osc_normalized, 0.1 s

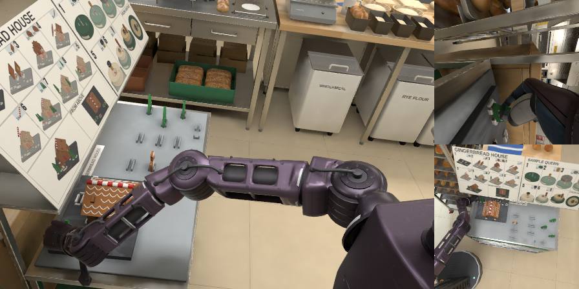R 614 -409 54, -11 -66 -74, 97 -23 6, 0, tips 13 31 104, 13 47 106, 5 38 52, -9 36 47, -18 36 43. Base. Camera 446 195 855, -23 -74 -63, -97 21 11

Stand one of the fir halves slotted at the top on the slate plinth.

[0.000, 0.000, 0.000, 0.000, 0.000, 0.000, 0.99, -0.006, -0.025, 0.007, -0.006, 0.025, 0.006, 0.000, 0.000, 0.000, 0.001, -0.006, 0.000, 0.000, 0.000, 0.000, 0.000, 0.000, 0.000]
